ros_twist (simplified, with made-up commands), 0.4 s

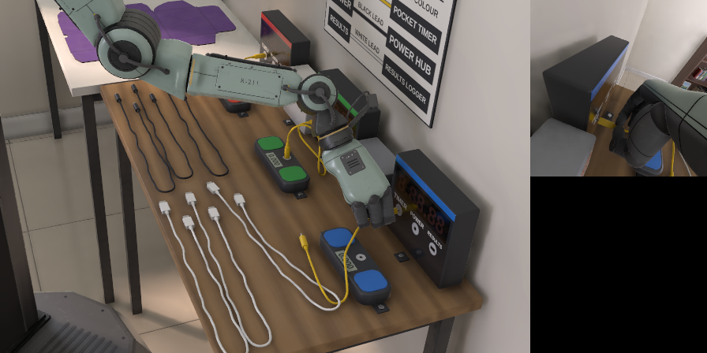R 744 207 838, 23 22 -95, 71 -70 1, 0, tips 22 45 129, 25 64 131, 8 53 89, -14 49 80. Base. Camera 1005 -902 1702, -34 75 -57, 90 43 4

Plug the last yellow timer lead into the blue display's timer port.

twist: {linear: {x: 0.010, y: 0.021, z: 0.005}, angular: {x: 0.00, y: 0.00, z: -0.09}}
gripper: {position: 0.001}
thumb: {thumb_x: 0.002, thumb_y: 0.008, thumb_z: -0.005}
index: {index_x: 0.003, index_y: -0.008, index_z: -0.005}
middle: {middle_x: 0.000, middle_y: 0.000, middle_z: -0.015}
ring: {ring_x: 0.000, ring_y: 0.000, ring_z: -0.016}
cmd_vel: {linear: {x: 0.000, y: 0.000}, angular: {z: -0.002}}
